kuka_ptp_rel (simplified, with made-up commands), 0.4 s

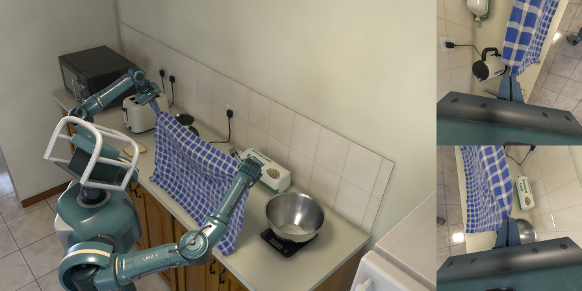R joints 102 -1 -70 52 109 -71 -82, 546 162 408, 8 72 -69, 65 49 58, 2. L joints 60 131 -42 89 112 -92 -84, 183 656 414, 34 17 -93, -75 -54 -37, 2. Torso joints 493. Camera 351 -957 1321, 6 82 -57, 100 -6 2

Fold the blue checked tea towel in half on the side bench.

R: PTP_REL {A1 -0.88, A2 -2.77, A3 -0.19, A4 -2.46, A5 -2.08, A6 3.55, A7 -1.39}
R: GRIP(0.0)
L: PTP_REL {A1 -1.07, A2 -2.34, A3 -0.46, A4 -3.64, A5 -1.26, A6 0.67, A7 -1.93}
L: GRIP(0.0)
